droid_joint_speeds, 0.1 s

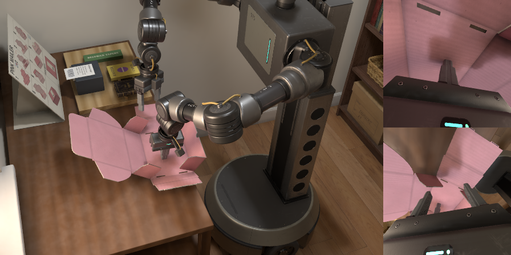R joints 103 12 -108 98 -65 6 54, 529 -53 903, 8 13 -99, -84 -53 -14, 78. L joints 90 23 -110 97 -58 -3 71, 530 124 796, 7 -19 -98, 100 -2 7, 0. Torso joints 684. Base. Camera 871 1309 2096, -26 -68 -69, -94 34 2

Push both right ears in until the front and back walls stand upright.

[0.00, -0.47, -0.19, -0.97, -0.26, 0.73, 0.68, 0.14, -0.02, 0.00, -0.01, -0.02, 0.02, -0.01, -0.02, 1.00, 0.013, 0.000, 0.000, 0.00]
